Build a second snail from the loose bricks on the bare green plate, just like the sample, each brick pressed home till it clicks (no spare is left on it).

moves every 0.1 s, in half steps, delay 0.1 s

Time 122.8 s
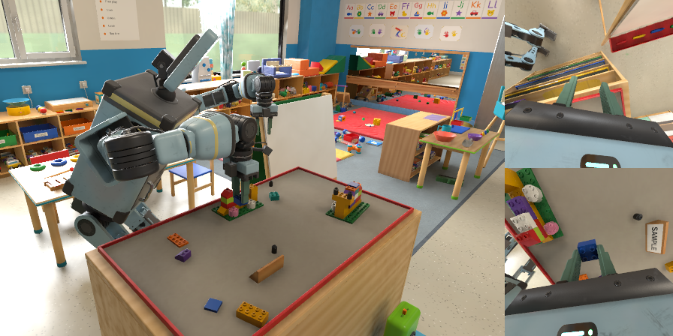C522 R492621475500600499563499422030e436566420 L514612613500600500597500523042e476578677

R499500606502494500500e563472550
R501504606500494500500e568476558
R501508604500494500500e566480562
R500518598502494500500e560488560
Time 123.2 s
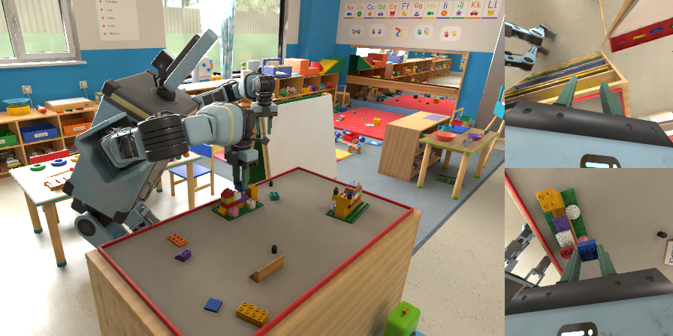C522 R492621498500600499566499425030e450560431 L514612613500600500597500523042e476578677

R499524586502496500500
R499530552
R499532520500498500500
R500520502
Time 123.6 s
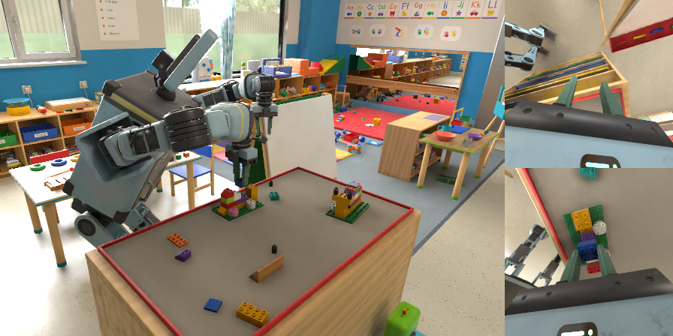C522 R492627513500600499568500426030e462559443 L514612613500600500597500523042e476578677

hold
hold
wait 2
R502502500
R502506500
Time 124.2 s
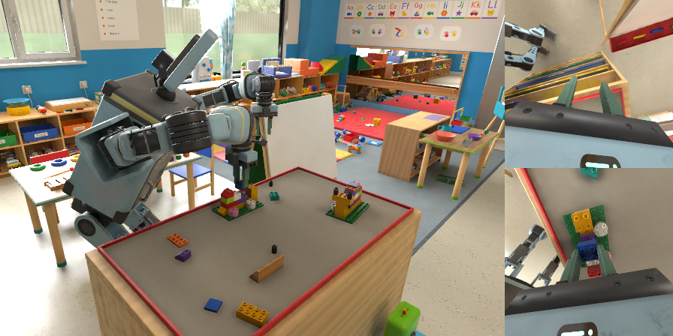C522 R492628513500600500568500427030e462560443 L514612613500600500597500523042e476578677

R502516502500498500500
R500522500
R500520498
R498516496
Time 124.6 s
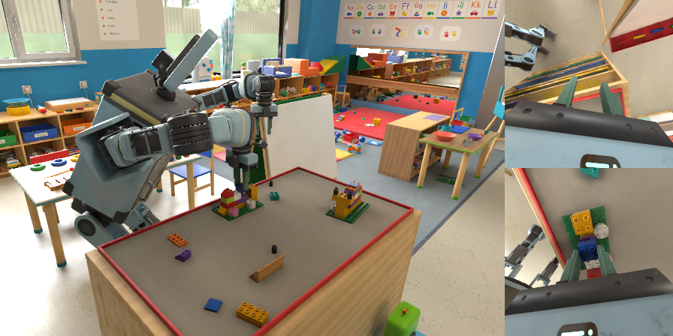C522 R492631513500600499569500428030e463562443 L514612613500600500597500523042e476578677

R498512498
R498508500
R500506500
R500506500
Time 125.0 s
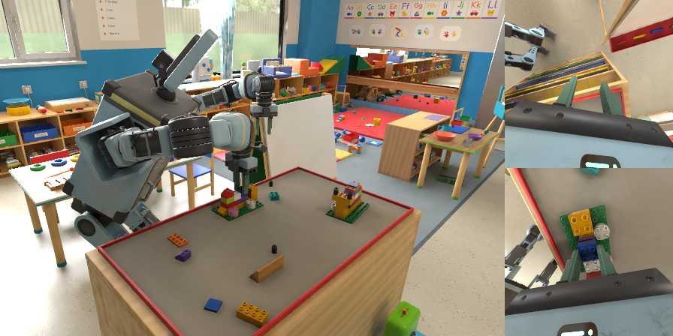C522 R492634513500600500569500427030e464563443 L514612613500600500597500523042e476578677

R500510500
R500516500
R500524500
R500526500
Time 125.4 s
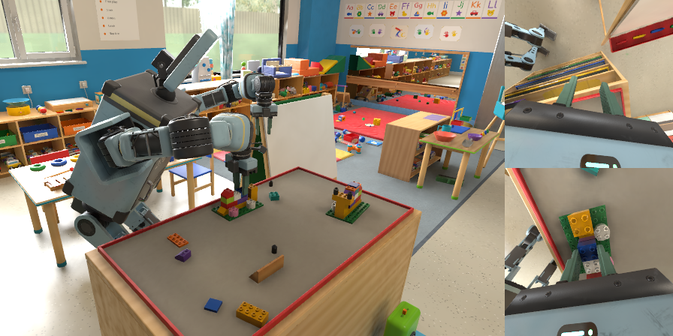C522 R492635513501600500569499427030e464564443 L514612613500600500597500523042e476578677

R500526500
R500526500500500500500
hold
hold
R500514500e500498500
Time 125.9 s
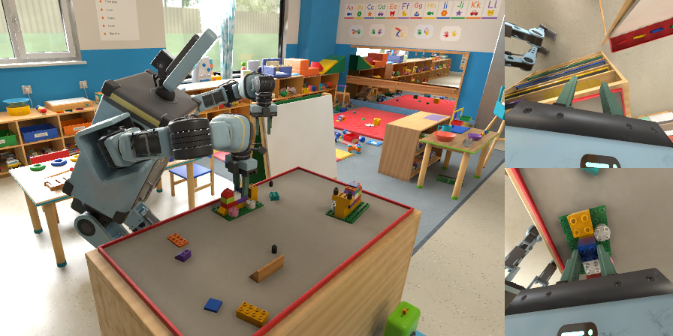C522 R492635513501600500569499427030e464564443 L514612613500600500597500523042e476578677

R500504500500500500512
R500502500
hold
R500498500
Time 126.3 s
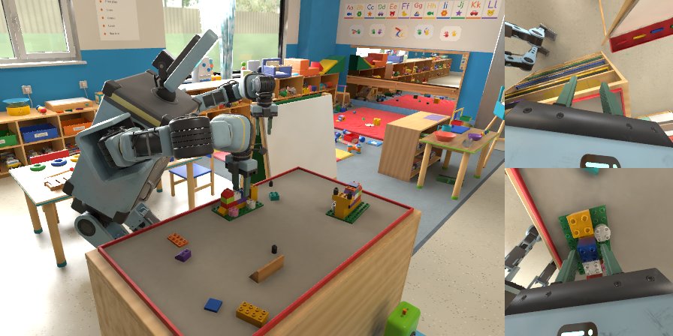C522 R492636513501600500569499427042e464563443 L514612613500600500597500523042e476578677

R502492500500502500512
R508466503500506500500
R521442511500512500500
R546450527500526500500
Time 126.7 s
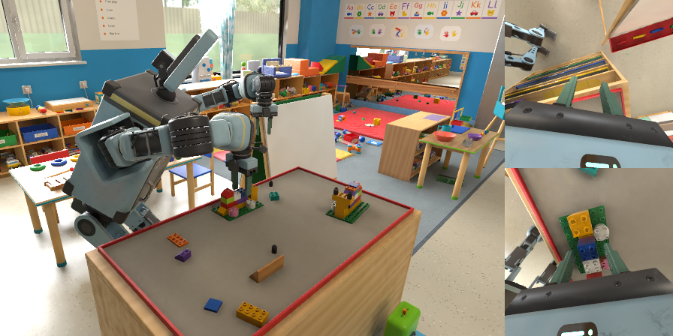C522 R493633513501600500567499426054e463562443 L514612613500600500597500523042e476578677

R573474542500542500500
R585502549502548500500e542498569
R585522547502548500500
R577540541500544500500
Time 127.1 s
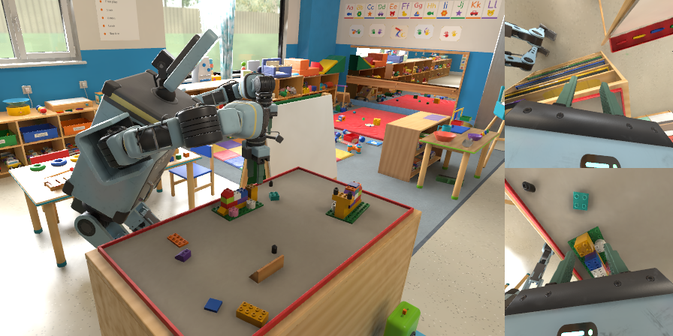C522 R507626521500600500545500411054e469559454 L514612613500600500597500523042e476578677

R566552536500540500500
R546554525500526500500
R523546513500514498500
R508526503
